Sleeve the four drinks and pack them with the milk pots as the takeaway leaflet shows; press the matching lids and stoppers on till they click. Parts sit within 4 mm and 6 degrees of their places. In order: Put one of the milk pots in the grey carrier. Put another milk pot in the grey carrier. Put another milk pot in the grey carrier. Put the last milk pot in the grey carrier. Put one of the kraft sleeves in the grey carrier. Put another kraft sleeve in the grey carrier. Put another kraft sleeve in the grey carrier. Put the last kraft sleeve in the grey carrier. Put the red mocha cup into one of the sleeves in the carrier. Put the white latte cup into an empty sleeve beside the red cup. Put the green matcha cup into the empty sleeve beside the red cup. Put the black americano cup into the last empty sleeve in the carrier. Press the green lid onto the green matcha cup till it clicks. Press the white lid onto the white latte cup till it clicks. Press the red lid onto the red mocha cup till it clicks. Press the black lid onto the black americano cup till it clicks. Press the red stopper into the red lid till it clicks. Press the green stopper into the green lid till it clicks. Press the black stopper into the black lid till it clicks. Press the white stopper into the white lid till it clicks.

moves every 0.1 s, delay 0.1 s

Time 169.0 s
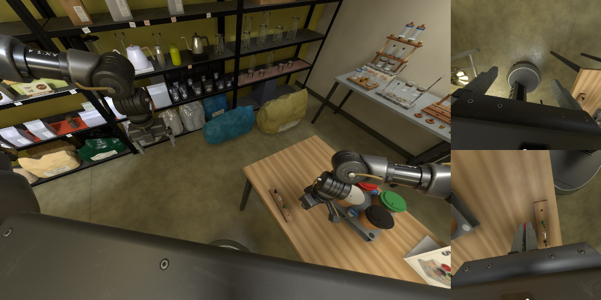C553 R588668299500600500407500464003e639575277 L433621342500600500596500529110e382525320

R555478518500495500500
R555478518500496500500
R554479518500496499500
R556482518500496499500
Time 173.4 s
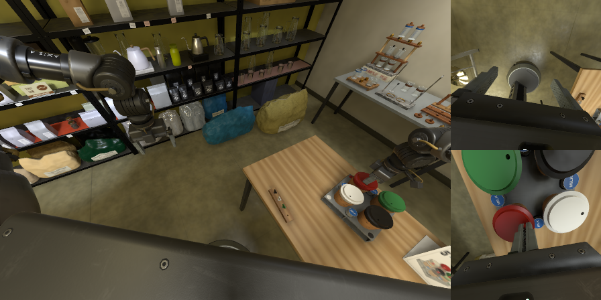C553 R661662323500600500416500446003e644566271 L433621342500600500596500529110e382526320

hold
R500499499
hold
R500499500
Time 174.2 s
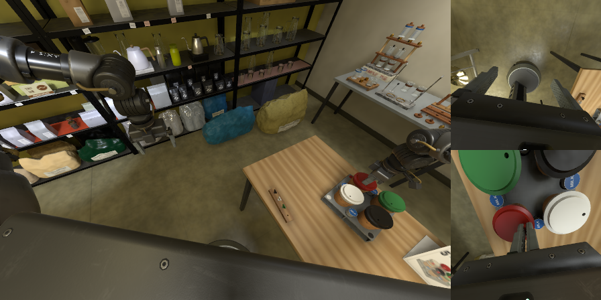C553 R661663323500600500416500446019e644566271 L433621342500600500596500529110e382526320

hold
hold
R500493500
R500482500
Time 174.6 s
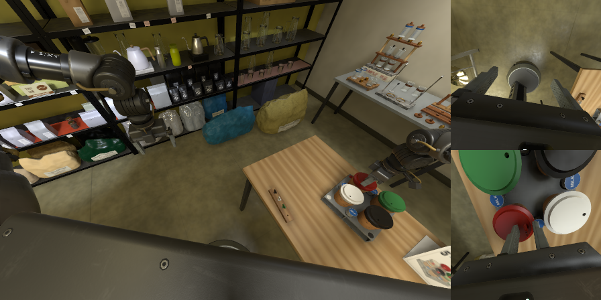C553 R661663323500600500416500446028e644566271 L433621342500600500596500529110e382526320

R496469499
R487459497500501500500
R474465494500502500500e510478483
R460485491500503500500
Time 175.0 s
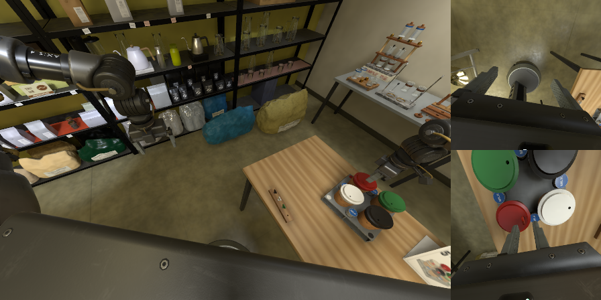C553 R658651322500600500416500446028e647561267 L433621342500600500596500529110e382526320

R451506489499504500500
R447517489499504500500
R448521489500504501500
R448522489500504501500
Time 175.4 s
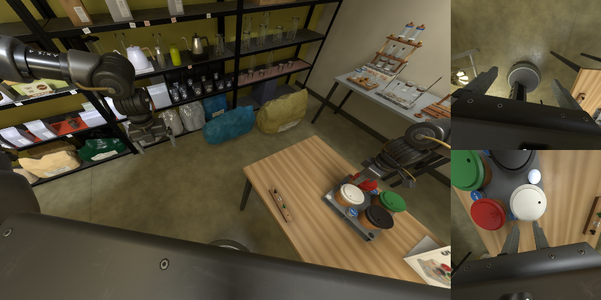C553 R639652319501600500413501451028e649559264 L433621342500600500596500529110e382525320

R448522488500504501500
R447522488500504501500
R447522488500504501500e489514517
R448521489500504500500
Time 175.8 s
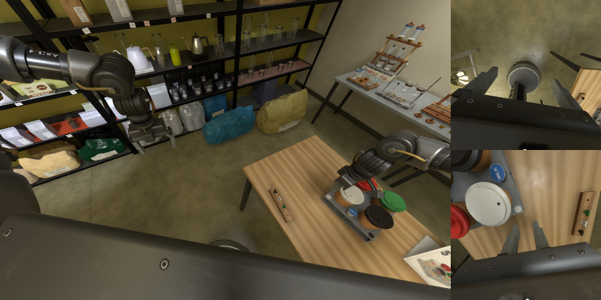C553 R616662314500600500410500456028e646567268 L433621342500600500596500529110e382525320

R448521490500504500500
R448521489500504501500
R449522489500504501500
R448522488500503501500
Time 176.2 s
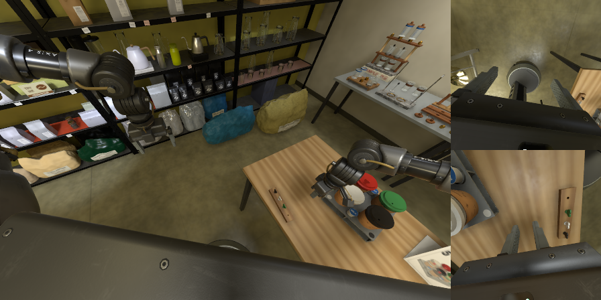C553 R598669310500600500408500461028e641572274 L433620342500600500596500529110e382525320

R449521489500503500500
R448521489500504500500
R454519490500504500500e470521523
R465515492
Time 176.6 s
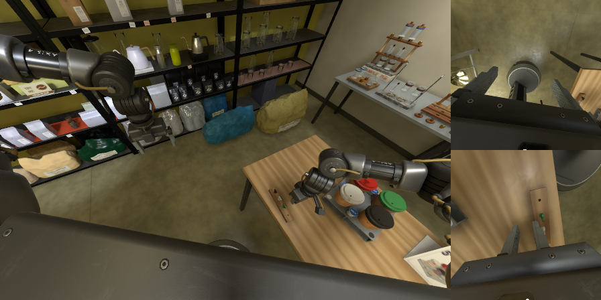C553 R575678305500600500406500466028e627584286 L433620342500600500596500529110e382525320

R479508495500501500500
R490504497
hold
hold
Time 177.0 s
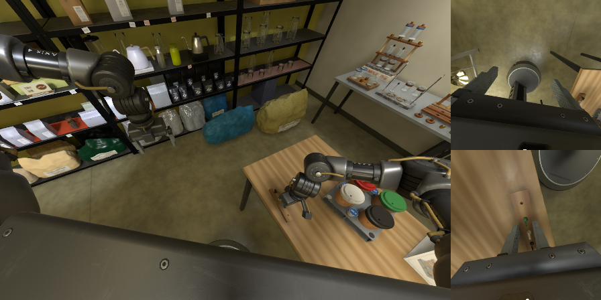C553 R570681304500600500405500467028e623586289 L433620342500600500596500529110e382525320

hold
R500512500
R500523500
R501525499
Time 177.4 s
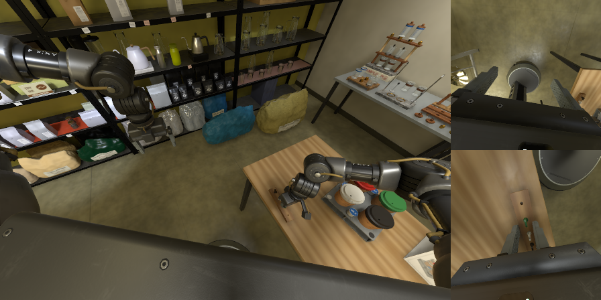C553 R570685304500600500406500467028e623589288 L433620342500600500596500529110e382525320

R501516500
R500508500
hold
R500500500
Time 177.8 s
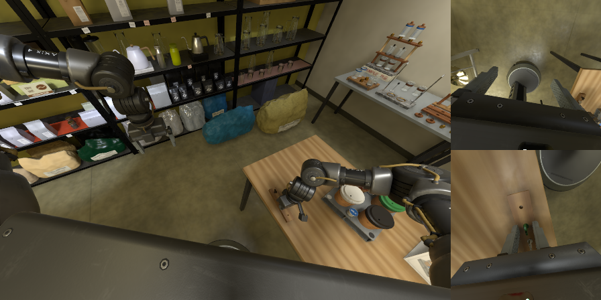C553 R570689304500600500406500467028e622592287 L433620342500600500596500529110e382525320

hold
hold
R500500500500500500472
hold
hold
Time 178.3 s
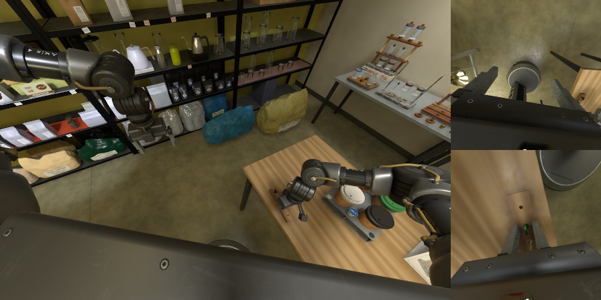C553 R570689304500600500406500467028e622592287 L433620342500600500596500529110e382525320

hold
hold
hold
R500493500
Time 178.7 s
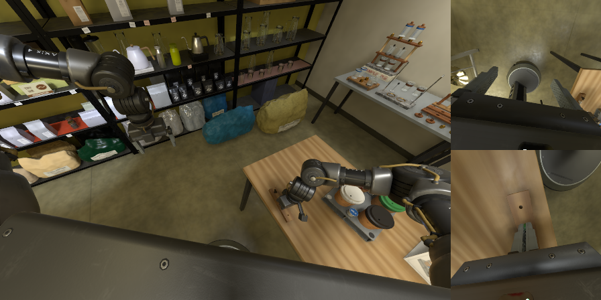C553 R570689304500600500406500467003e622592287 L433620342500600500596500529110e382525320

R500482500
R503468500
R509457499e514469504
R522457499500499500500e521458500
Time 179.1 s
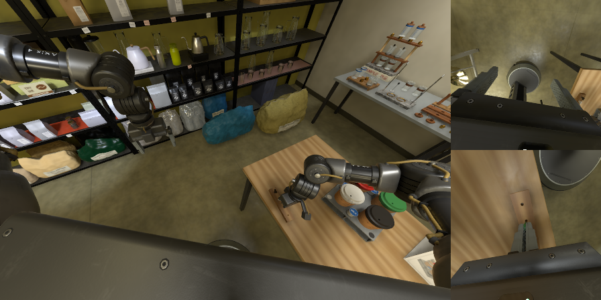C553 R571678304500600501406500467003e625585288 L433620342500600500596500529110e382525320

R538467498499498500500e531460486
R550476497499497500500e536469472
R555481497499496500500e537475464
R555482497500496500500e533476463
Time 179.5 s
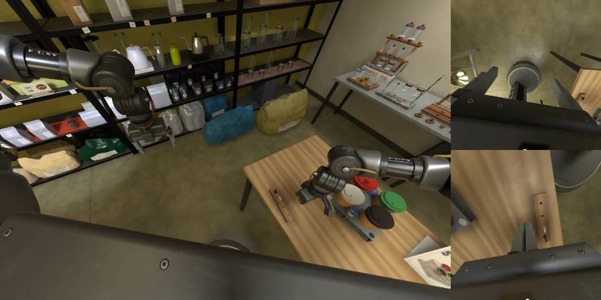C553 R588667303500600500407500464003e638572279 L433620342500600500596500529110e382525320

R555482498500496500500
R553482498500497500500
R553481498500497500500
R555481498500497499500
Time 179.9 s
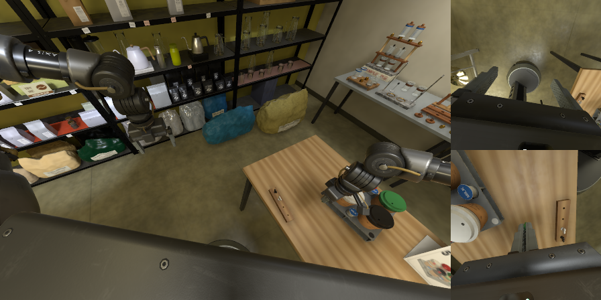C553 R607661302499600500408499460003e646566268 L433620342500600500596500529110e382525320

R555482497500496499500
R554486498500496500500
R556492497500496500500
R556497498500497500500
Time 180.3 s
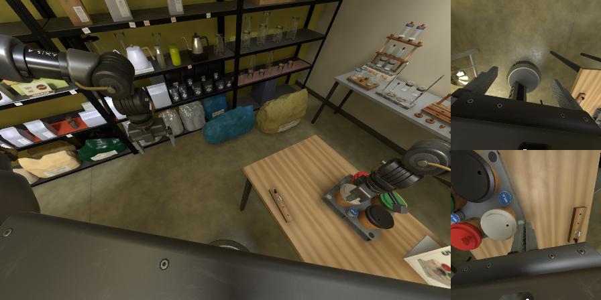C553 R629655301499600500411499455003e653560254 L433620342500600500596500529110e382525320

R557499498500497499500e505494483
R557500498500496499500e503494489
R557500497500496499500
R556500497500496499500
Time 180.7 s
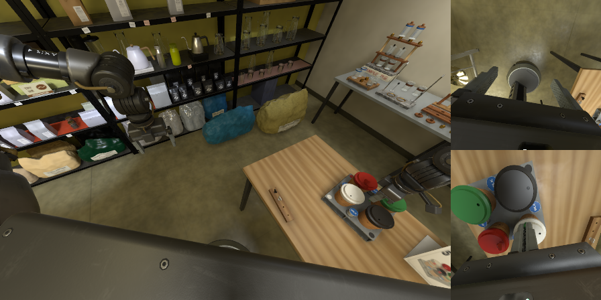C553 R654654300499600500413499450003e655558246 L433620342500600500596500529110e382525320

R557500497500496499500
R551500498
R539500499500498499500
R523500499
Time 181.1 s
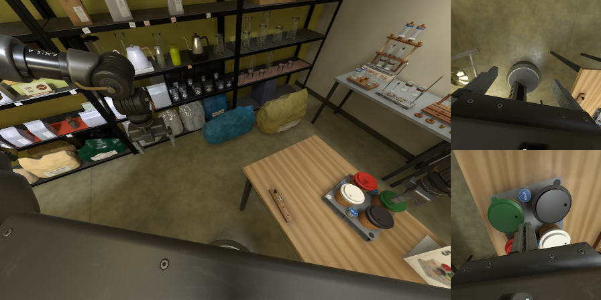C553 R673654299499600500415499447003e655558247 L433620342500600500596500529110e382525320

R510500500500499499500
hold
hold
hold
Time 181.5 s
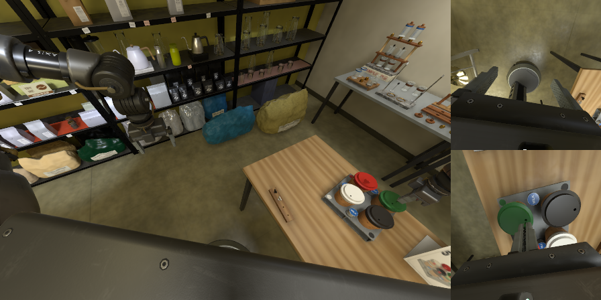C553 R677654299500600500416500446003e654559249 L433620342500600500596500529110e382525320

R500508500
R500516501
R500517501
R500512500
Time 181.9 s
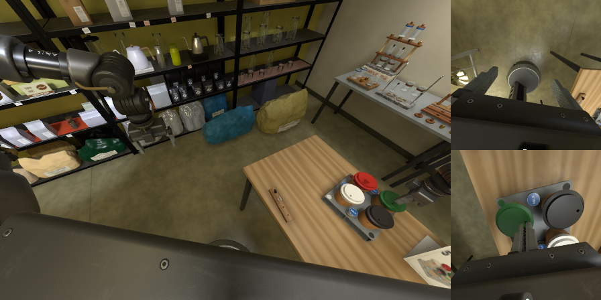C553 R677659299500600500416500446003e654561250 L433620342500600500596500529110e382525320

hold
hold
hold
hold
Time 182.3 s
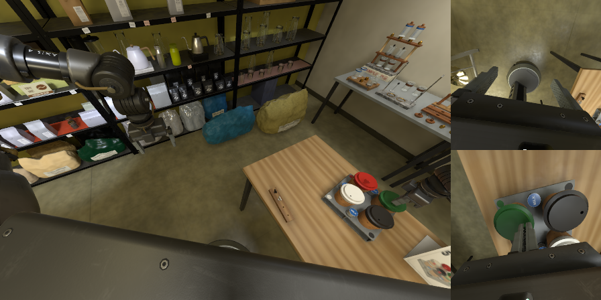C553 R677660299500600500416500446003e654561250 L433620342500600500596500529110e382525320

hold
R500505500
R500510500
R500512500
R500510500
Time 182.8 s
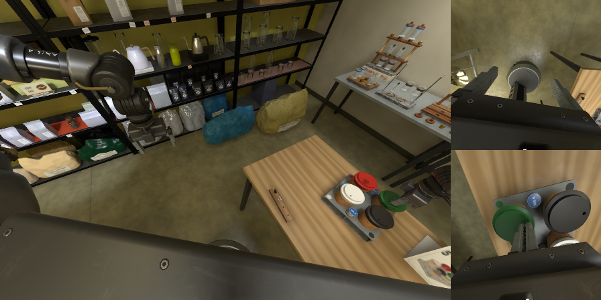C553 R677662299500600500416500446003e654563252 L433620342500600500596500529110e382525320

hold
R501508500
R502502500
R502495500500500501500
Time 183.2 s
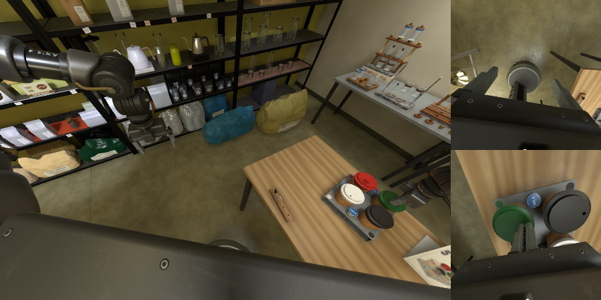C553 R677662299501600500416500446003e654563252 L433621342501600500596499529110e383525320

R501493500
hold
hold
hold
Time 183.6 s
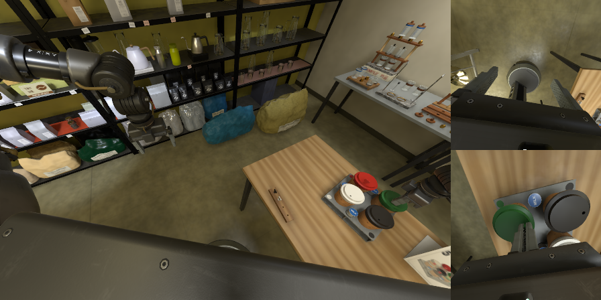C553 R676661299500600500416500446003e653562250 L432620342500600500596500529110e381525320

hold
hold
hold
hold
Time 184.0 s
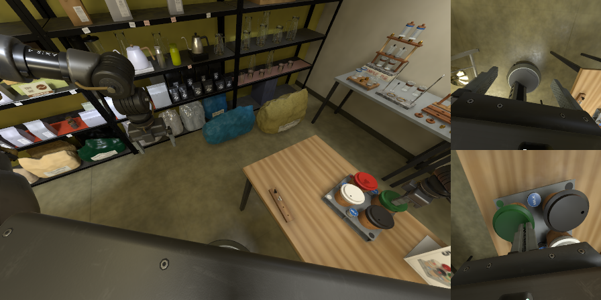C553 R677661299500600500416500446003e653562250 L433620342500600500596500529110e382525320

hold
R499501500
R499504500
R500505500
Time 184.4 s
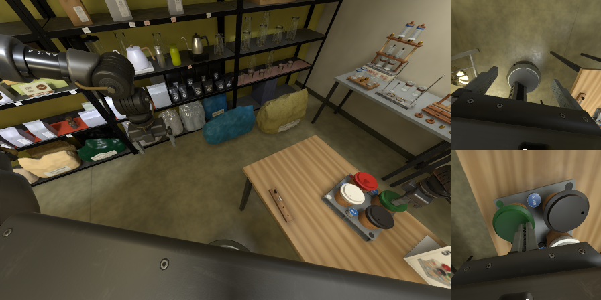C553 R677662299500600500416500446003e653562251 L433620342500600500596500529110e382525320

hold
hold
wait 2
R501500500500500500525
hold
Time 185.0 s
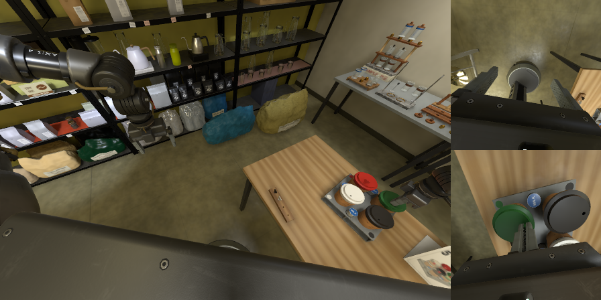C553 R677662299500600500416500446003e653563251 L433620342500600500596500529110e382525320

hold
hold
hold
R499500500
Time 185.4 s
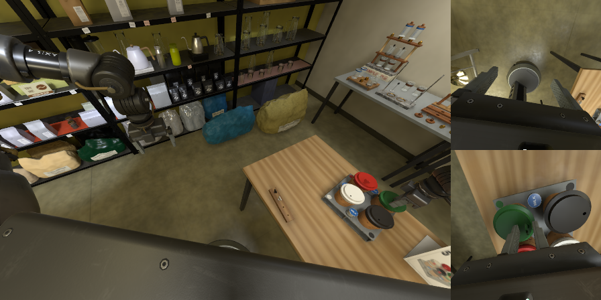C553 R677662299500600500416500446028e653563251 L433620342500600500596500529110e382525320

R499493500
R500480500e503487496
R494467501
R483458503500501500500
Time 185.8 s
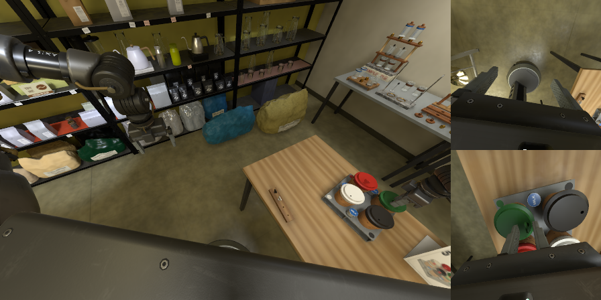C553 R677657299500600500416500446028e654558249 L433620342500600500596500529110e382525320

R468466506500502500500
R454486509500503500500
R444505511499503500500
R441514513499503501500
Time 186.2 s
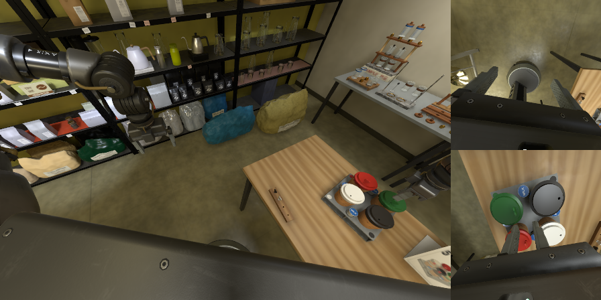C553 R666647301500600501415501448028e655555246 L433620342500600500596500529110e382525320

R440517513500503501500e495506521
R441517512500504501500
R441515511500504500500
R441515511500504500500
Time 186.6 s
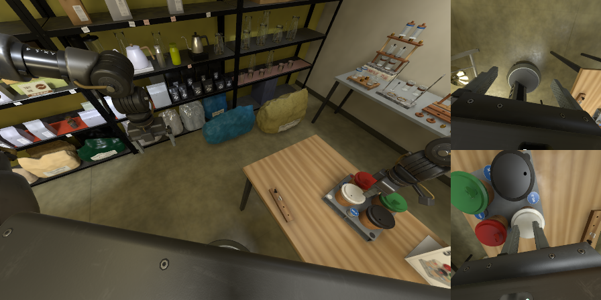C553 R642652306500600500412500452028e653556253 L433619342500600500596500529110e382524319

R442516511500503501500
R442518512500503501500
R442519512500503501500
R443520512500504500500
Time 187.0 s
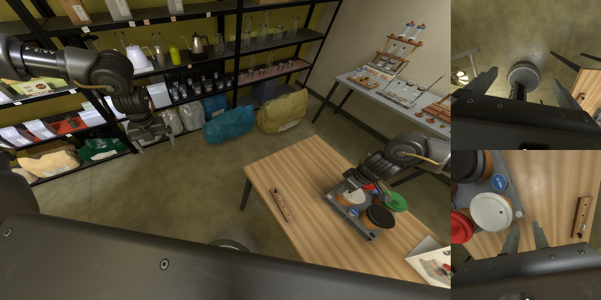C553 R620658311500600500410500456028e648562265 L433619342500600500596500529110e382524320

R443521512500504500500e472517538
R443521512500503500500e468518538
R443521511500503500500e466519536
R444521511500503500500e464521534
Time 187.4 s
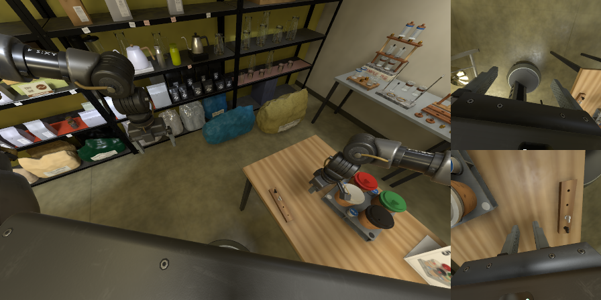C553 R597668316500600500408500461028e637570281 L433620342500600500596500529110e382525320

R444521511501504500500e460523532
R444521512501504501500e457522530
R449519510500503501500
R461514507500502500500
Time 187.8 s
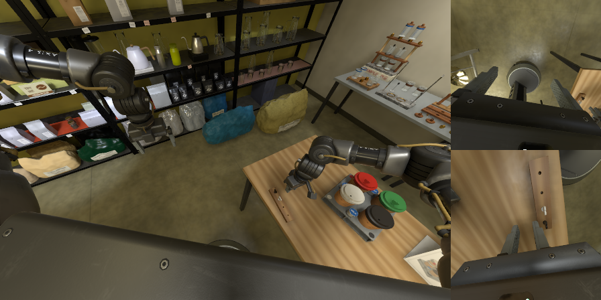C553 R575676321500600500406500466028e621579294 L433620342500600500596500529110e382525320

R476508504
R490503502
hold
hold
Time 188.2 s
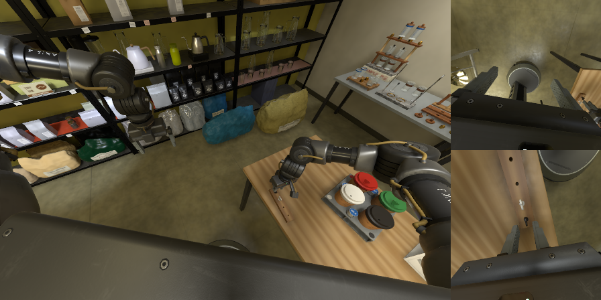C553 R564680323500600500405500467028e612583299 L433620342500600500596500529110e382525320

hold
R500513500
R500525499
R500527498
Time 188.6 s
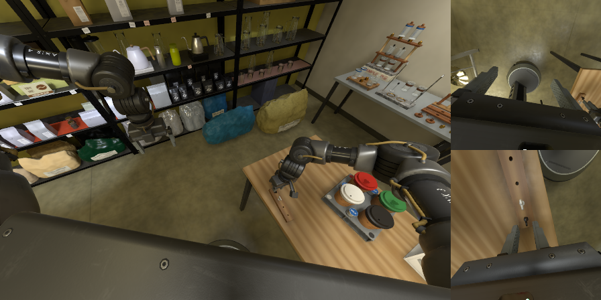C553 R563682323500600500405500467028e612584299 L433620342500600500596500529110e382525320

R501517500
R501508501
hold
hold
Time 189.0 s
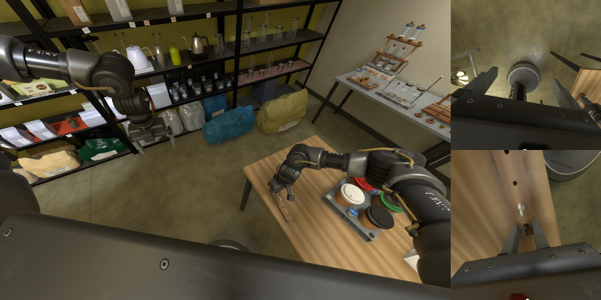C553 R564690323500600500405500467028e610589298 L433620342500600500596500529110e382525320

hold
R500499500500500500472
hold
R500500500
hold
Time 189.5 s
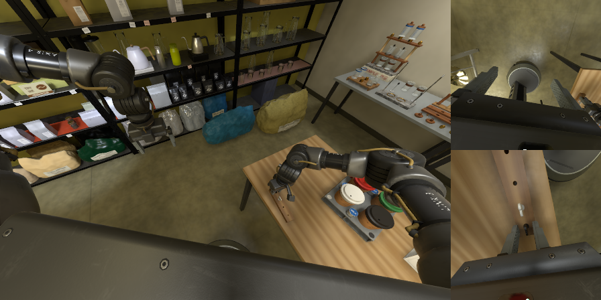C553 R564690323500600500406500467026e610589298 L433620342500600500596500529110e382525320

hold
hold
R500493500
R500482500
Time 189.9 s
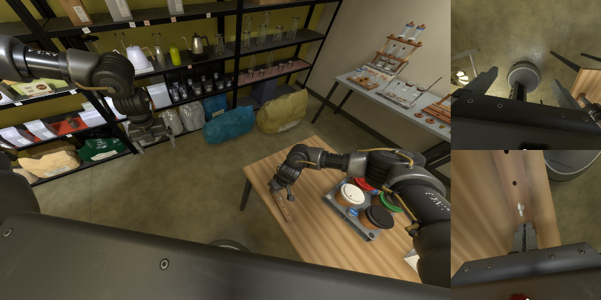C553 R564690323500600500405500467003e610589298 L433620342500600500596500529110e382525320

R503468499
R509457496500499500500e518470501
R521457490
R536469483499497500500
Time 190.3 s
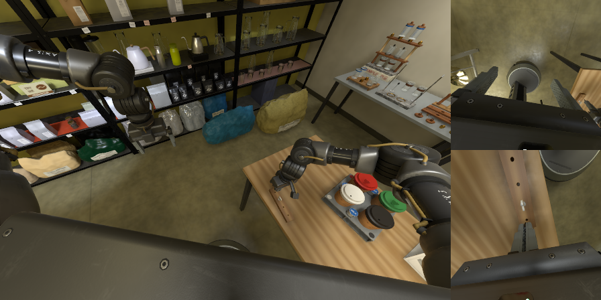C553 R566676322500600501406500467003e617579298 L433620342500600500596500529110e382525320

R547481478499496500500
R552487477499496500500
R552488477500497500500
R552488477500496500500
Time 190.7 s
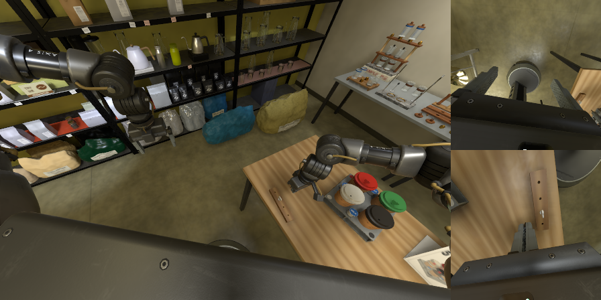C553 R581669315500600500407500463003e629574289 L433620342500600500596500529110e382525320

R552487477500496500500e537482457
R551488477499496500500e533483456
R551488477500496500500e529483455
R552488477500496500500
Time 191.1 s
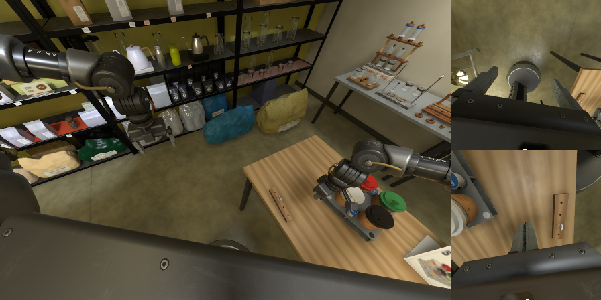C553 R601664306500600500409500458003e644568272 L433620342500600500596500529110e382525320

R552488477500496500500
R552488477500496500500
R551488478500496500500
R551488477500497499500
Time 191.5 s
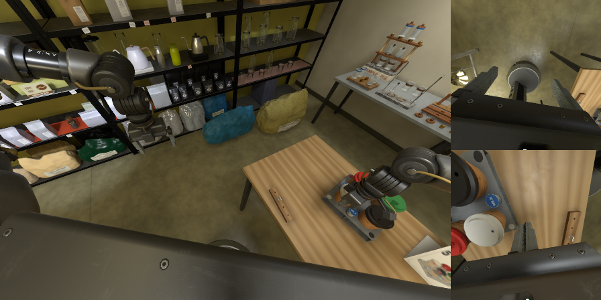C553 R622659297499600500412500453003e653562252 L433620342500600500596500529110e382525320

R551489477500497499500
R551492477500496500500
R546496480500496500500
R536499484
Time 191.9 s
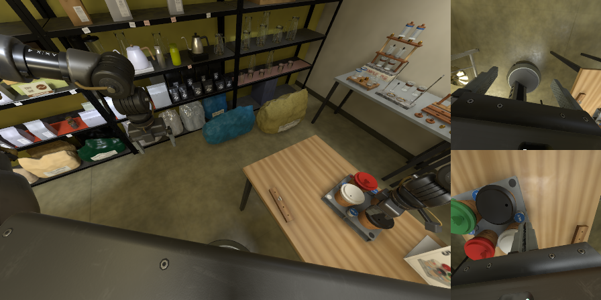C553 R642655287499600500414500448003e657558235 L433620342500600500596500529110e382525320

R522500490499499499500
R510500496
hold
hold
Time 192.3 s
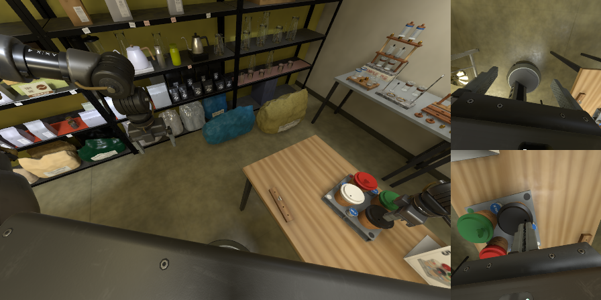C553 R652655283500600500416500446003e657557230 L433620342500600500596500529110e382525320

hold
R500508500501499500500
R500515500
R500516500
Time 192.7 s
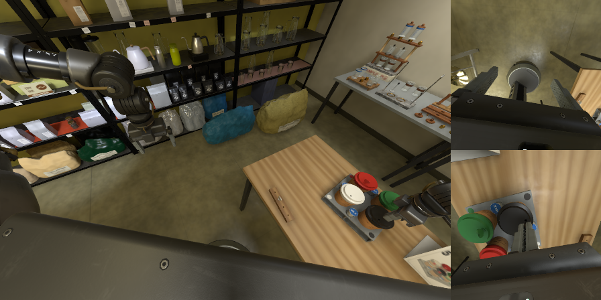C553 R653655283500600500416500446003e657558230 L433620342500600500596500529110e382525320

R500510501500500500500
R499504501
hold
R500500500
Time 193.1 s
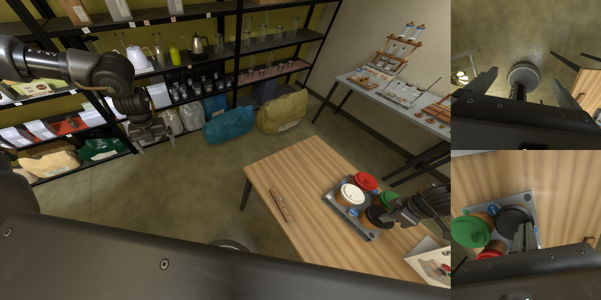C553 R652660283500600500416500446003e657559231 L433620342500600500596500529110e382525320

hold
R500500500
R499502500
R500507500
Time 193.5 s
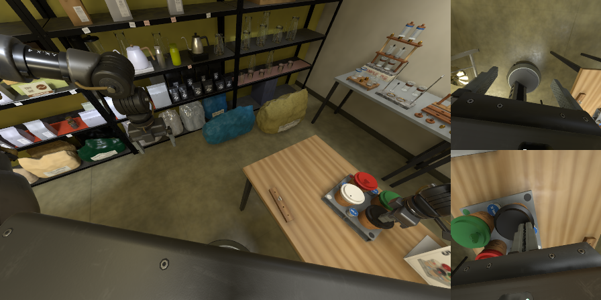C553 R652660283500600500416500446003e657559231 L433620342500600500596500529110e382525320

R500510500
R500511500e500499506
R500509500e499501505
Re500500504
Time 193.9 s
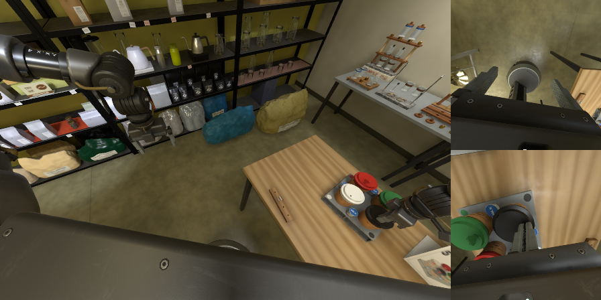C553 R653662283500600500416500446003e658559233 L433620342501600500596499529110e382525320

R501505500
R502497500
R501493500
R500492500
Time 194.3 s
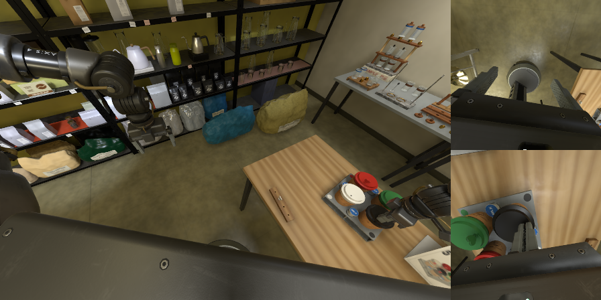C553 R653662283500600500416500446003e657558233 L433620342500600500596500529110e382525320

hold
hold
hold
hold
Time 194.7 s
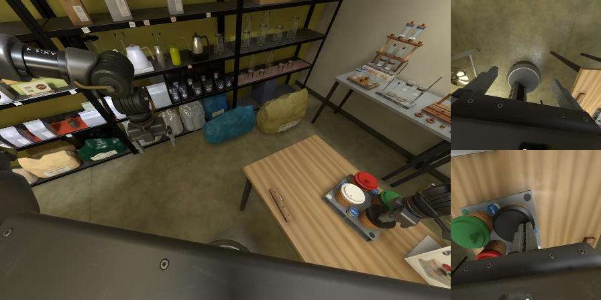C553 R652660283500600500416500446003e658558232 L433620342500600500596500529110e382525320

R501504500
R500507500
R499505499
hold
